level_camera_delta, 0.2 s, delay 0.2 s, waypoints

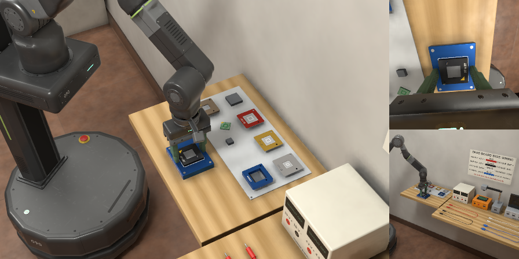R -68 1023 891, 0 100 0, -90 0 -44, 66. Camera 1054, -4 72 69, 100 5 0

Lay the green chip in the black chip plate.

R501488501499500500500
